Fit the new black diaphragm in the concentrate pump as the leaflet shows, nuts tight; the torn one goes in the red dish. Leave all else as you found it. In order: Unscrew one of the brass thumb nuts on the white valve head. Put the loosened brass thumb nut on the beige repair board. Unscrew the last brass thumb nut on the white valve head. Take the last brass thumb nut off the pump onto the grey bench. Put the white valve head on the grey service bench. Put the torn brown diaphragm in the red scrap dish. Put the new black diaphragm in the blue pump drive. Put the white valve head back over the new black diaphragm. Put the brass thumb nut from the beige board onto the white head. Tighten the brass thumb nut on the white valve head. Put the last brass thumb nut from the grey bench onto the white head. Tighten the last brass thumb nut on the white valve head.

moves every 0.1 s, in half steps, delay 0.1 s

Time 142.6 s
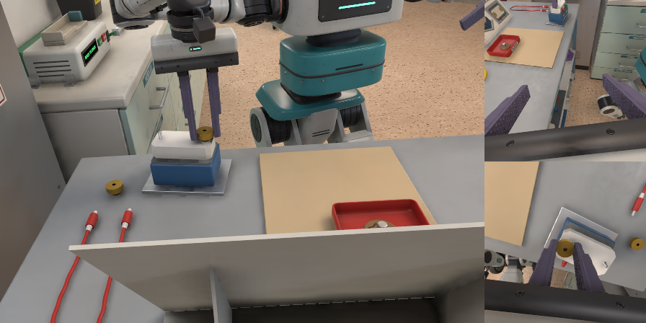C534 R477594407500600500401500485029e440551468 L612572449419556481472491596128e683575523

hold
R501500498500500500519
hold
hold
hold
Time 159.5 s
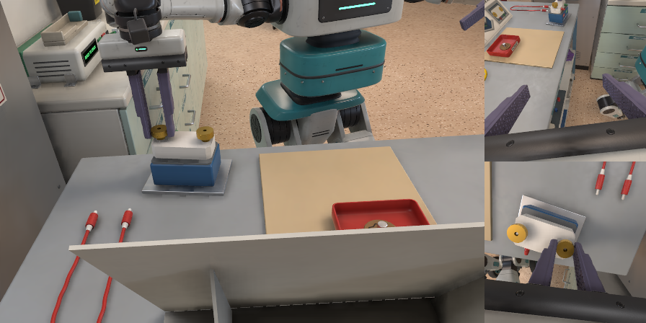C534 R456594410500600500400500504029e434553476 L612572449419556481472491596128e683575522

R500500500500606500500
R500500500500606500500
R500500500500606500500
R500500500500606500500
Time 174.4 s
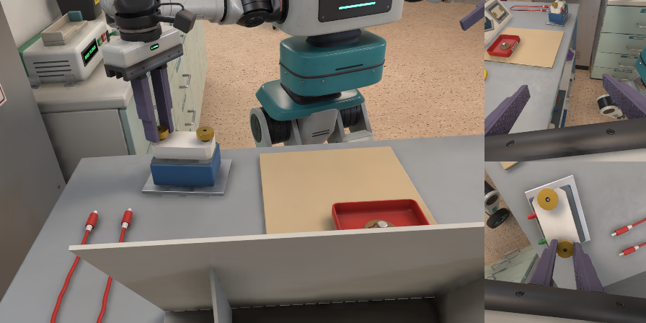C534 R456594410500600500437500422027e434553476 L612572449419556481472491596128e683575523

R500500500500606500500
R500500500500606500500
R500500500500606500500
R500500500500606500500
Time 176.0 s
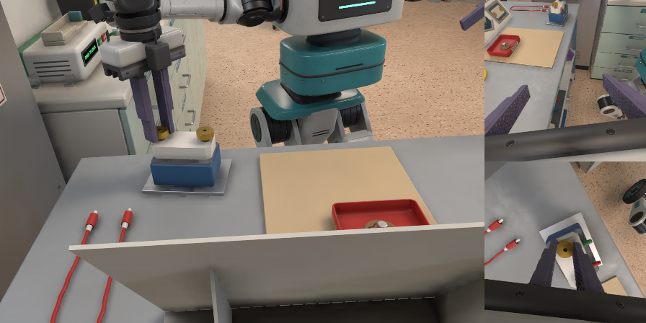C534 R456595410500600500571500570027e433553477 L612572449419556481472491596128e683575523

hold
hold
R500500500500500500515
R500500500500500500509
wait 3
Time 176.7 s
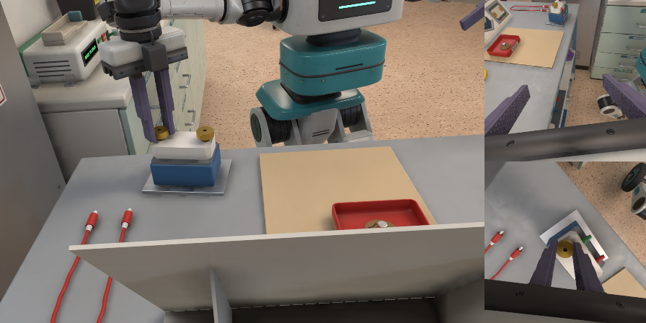C534 R456595410500600500578500563027e433553476 L612572449419556481472491596128e683575523

hold
R500500500500476500500
R500500500500432500500
R500500500500402500500e499496502
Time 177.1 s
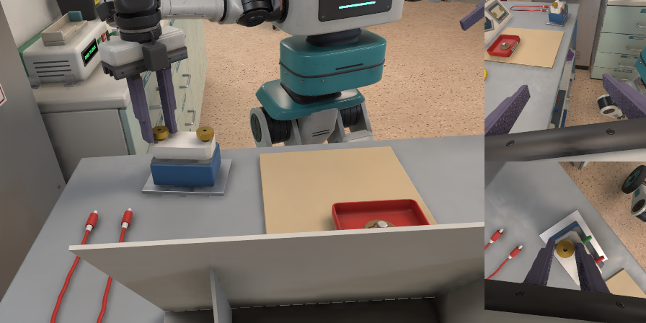C534 R457595410500600500573500569036e433553476 L612572449419556481472491596128e683575523

R500500500500394500500
R500500500500392500500
R500500500500392500500
R500500500500394500500
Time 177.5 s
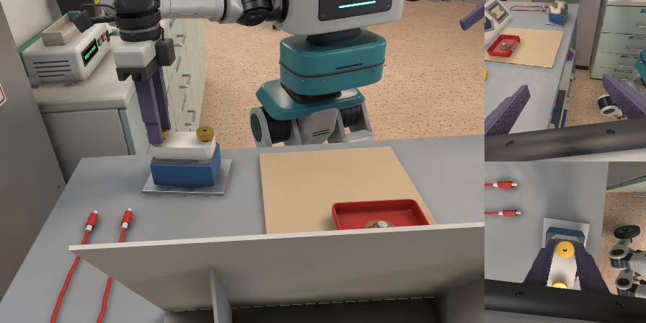C534 R457595410500600500503500600036e433553476 L612572449419556481472491596128e683575523

R500500500500394500500
R500500500500394500500
R500500500500394500500e501492504
R500500500498392499500
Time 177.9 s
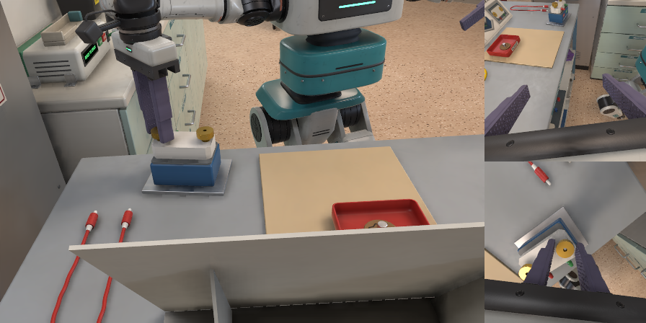C534 R456595410500600500429500570036e433553476 L612572449419556481472491596128e683575523

R500498500498392499500
R500500500500394500500
R500500500500394500500
R500500500500392500500
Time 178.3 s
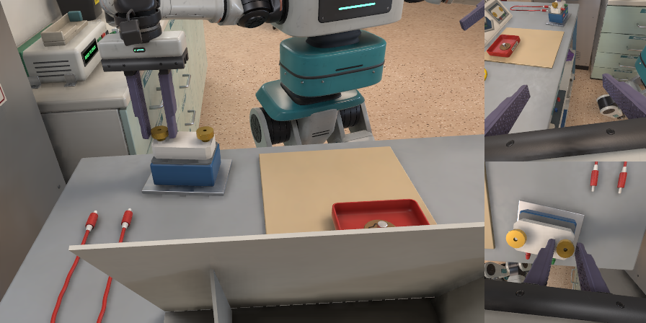C534 R457594410500600500400500495036e433553476 L612572449419556481472491596128e683575522

R500500500500392500500
R500500500500394500500
R500500500500394500500e499496502
R500500500500392500500
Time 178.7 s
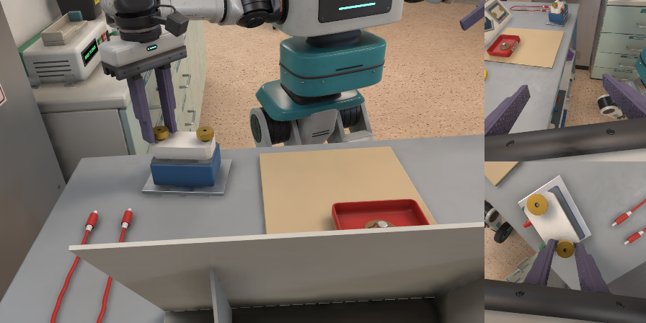C534 R457594410500600500436500423036e434553476 L612572449419556481472491596128e683575522

R500500500500392500500
R500502500500394500500
R500500500500394500500
R500500500500392500500
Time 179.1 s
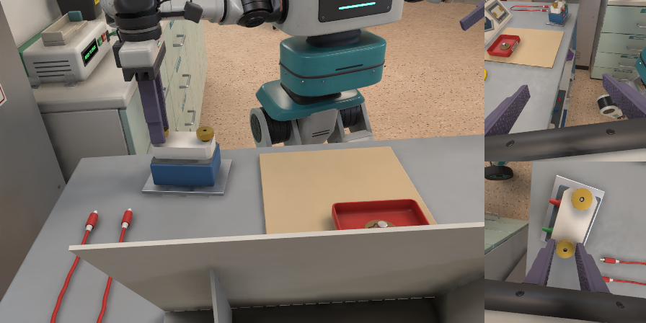C534 R457595410500600500513500401036e433553476 L612572449419556481472491596128e683575523

R500500500500392500500e499496504
R500500500500418500500
R500498500500462500500
R500500500
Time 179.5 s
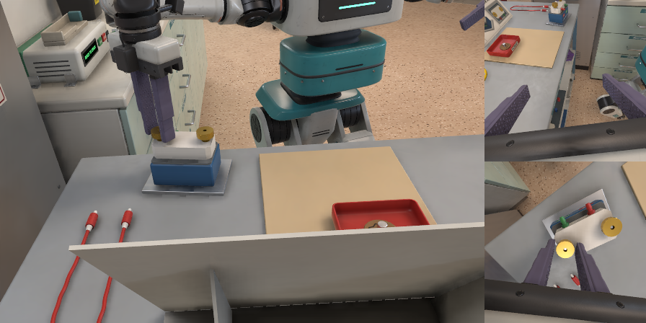C534 R457595410500600500577500437036e433553476 L612572449419556481472491596128e683575523

hold
R500500500500500500464
hold
hold
hold
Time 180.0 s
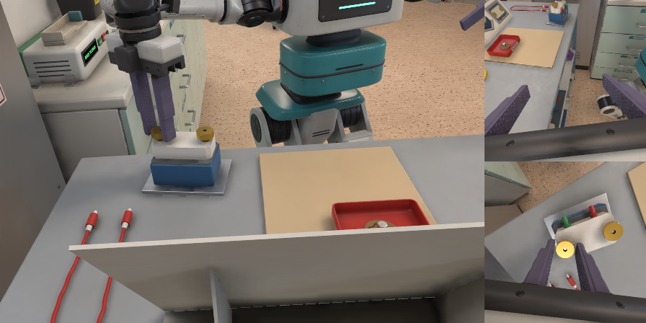C534 R457594410500600500580500440036e433553476 L612572449419556481472491596128e683575523

hold
hold
R500500500500524500500
R500500500500566500500
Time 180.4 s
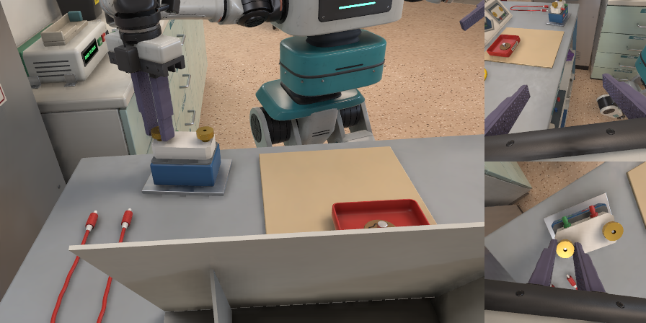C534 R456594410500600500578500438029e433553476 L612572449419556481472491596128e683575523

R500500500500592500500
R500500500500598500500
R500500500500600500500
R500500500500600500500
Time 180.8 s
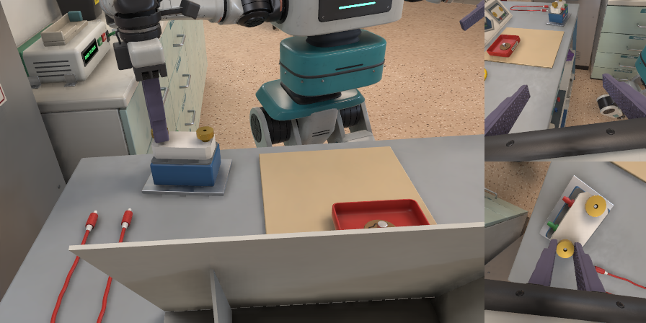C534 R456595410500600500522500402029e433553476 L612572449419556481472491596128e683575523

R500500500500600500500e499496504
R500500500500602500500
R500500500500602500500
R500500500500600500500
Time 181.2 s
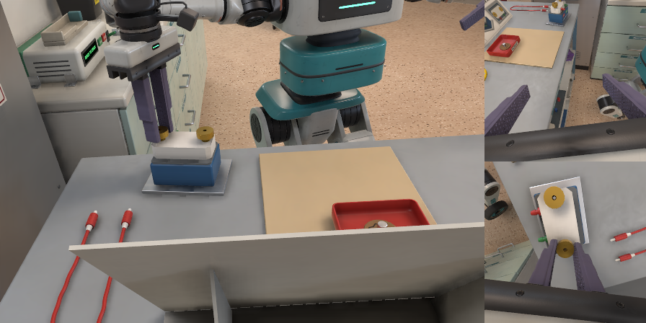C534 R456595410500600500447500415029e433553476 L612572449419556481472491596128e683575523

R500500500500600500500
R500500500500602500500
R500500500500602500500e499496504
R500500500500600500500
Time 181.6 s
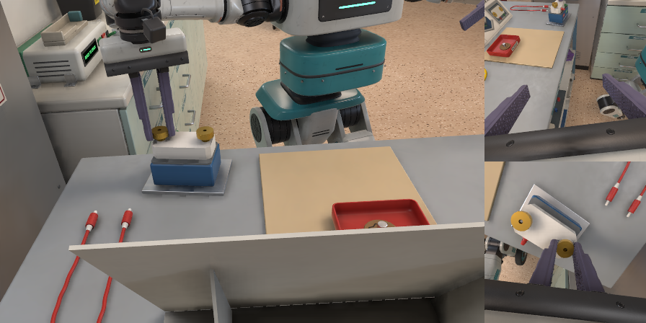C534 R456595410500600500403500477027e433553476 L612572449419556481472491596128e683575523

R500500500500592500500
R500500500500578500500
R500500500500568500500
R500500500500566500500
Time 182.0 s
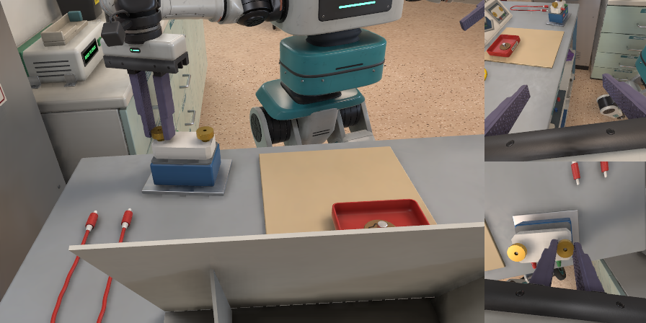C534 R456595410500600500408500540027e433553476 L612572449419556481472491596128e683575523

R500500500500566500500
R500500500500566500500
R500500500500552500500e499496504
R500500500500526500500
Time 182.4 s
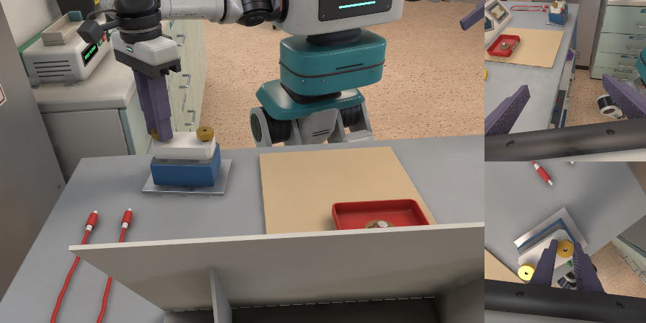C534 R456595410500600500437500578027e433553476 L612572449419556481472491596128e683575523

hold
hold
R500500500500532500500
R500500500500558500500
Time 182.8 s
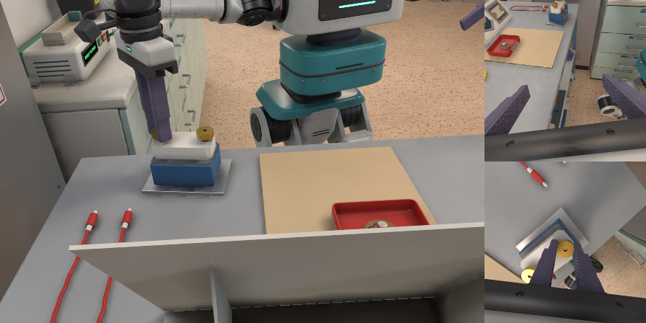C534 R457595410500600500444500583027e433553476 L612572449419556481472491596128e683575523

R500500500500542500500
R500500500500516500500
hold
hold
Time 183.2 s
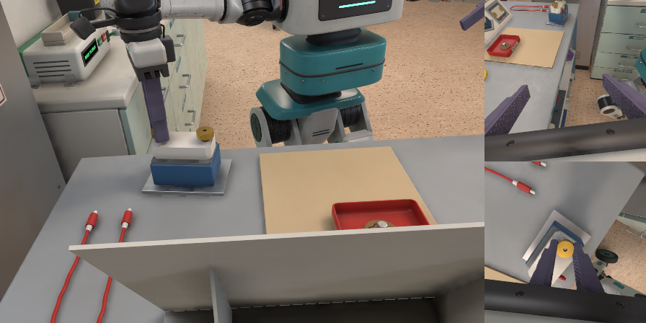C534 R457595410500600500465500594027e433553476 L612572449419556481472491596128e683575523

R500500500500504500521
hold
hold
hold
hold
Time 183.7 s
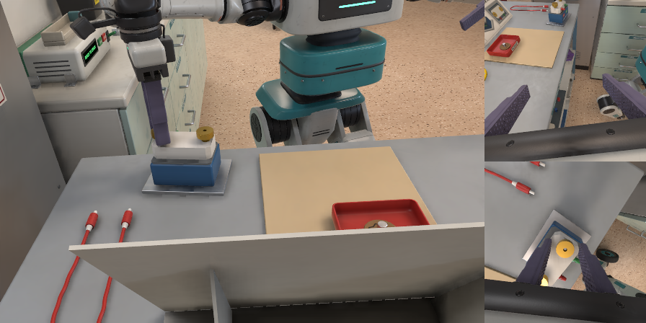C534 R457595410500600500467500594048e433553476 L612572449419556481472491596128e683575523

hold
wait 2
R502472501500476500500
R502444501497452501500
R509440503487448506500
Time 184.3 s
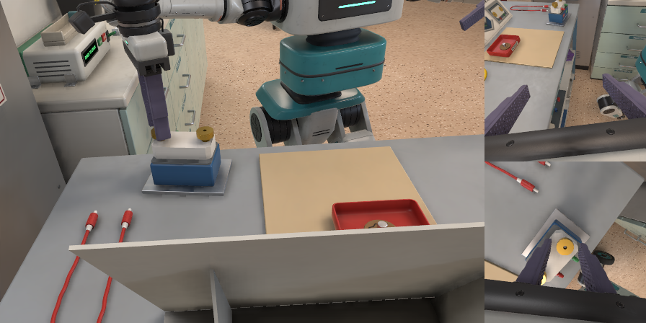C534 R457590410500600500455500589048e434552476 L612572449419556481472491596128e683575523

R516450508475454511540
R518460510472460514540
R520468509472466516540
R520474509472470516540
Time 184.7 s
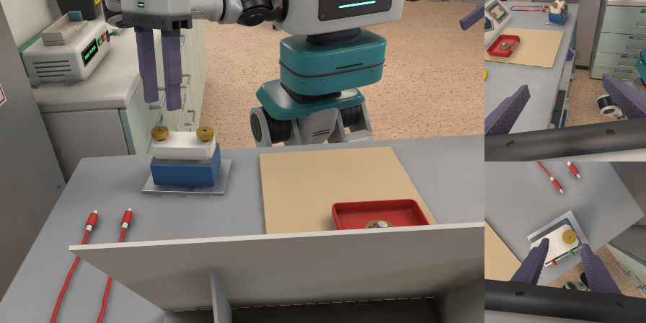C534 R460580411494598481427509568067e432552479 L612572449419556481472491596128e683575523

R520474509472470516522
R520470509473472518500
R522470511474472521500
R522472511475472523500
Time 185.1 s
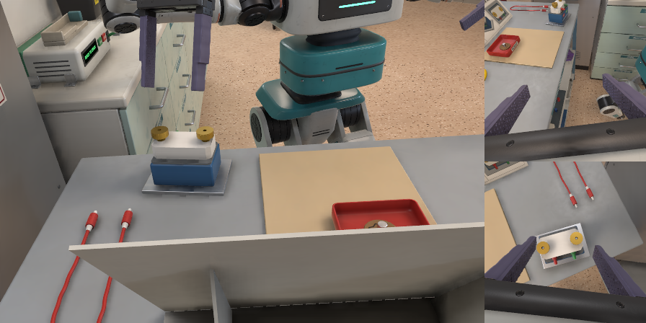C534 R465573413487589457413510548100e429556484 L612572449419556481472491596128e683575523

R520472509475476523500
R516476508480482521500
R511482506487486515500
R506492502494492506500
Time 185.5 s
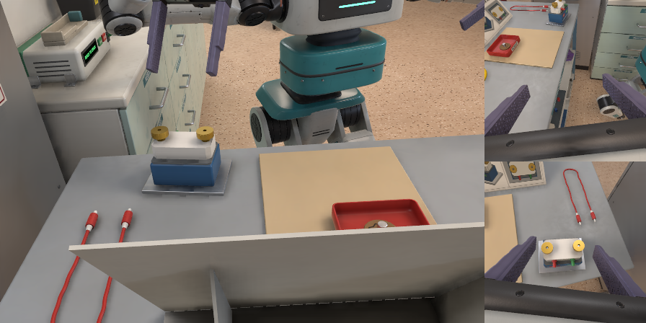C534 R469568416481578440405501531100e428558486 L612572449419556481472491596128e683575523

R502498501
R500500500500500500500
hold
hold
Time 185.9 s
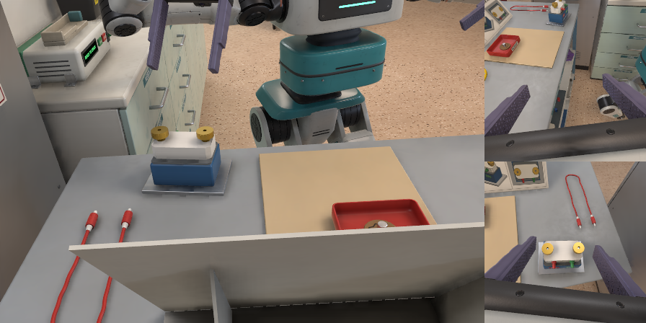C534 R469567416481576438404500529100e428558487 L612572449419556481472491596128e683575523

hold
hold
hold
hold
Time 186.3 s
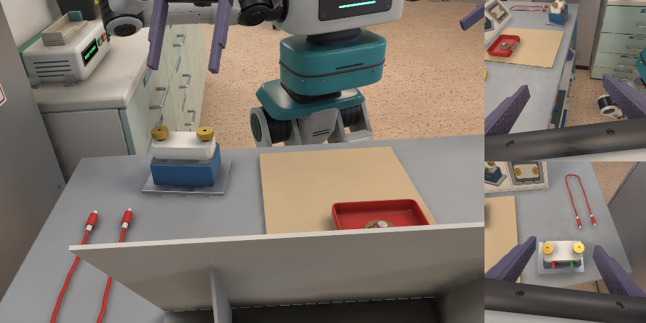C534 R469567416482576438404500529100e428558487 L612572449419556481472491596128e683575523

done
